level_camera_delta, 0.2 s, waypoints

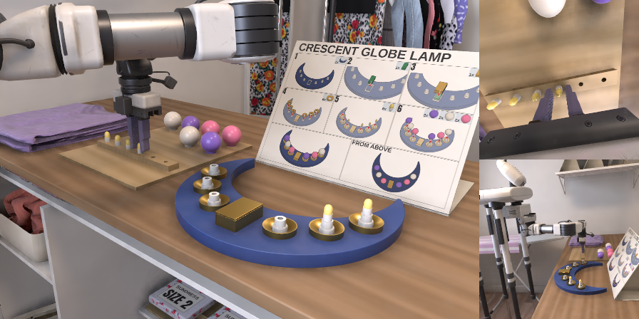R -223 294 913, 0 100 0, 77 0 -64, 24. Base. Camera 337, 0 34 94, 100 -1 0

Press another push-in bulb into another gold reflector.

R500508501500501500476 B500500500
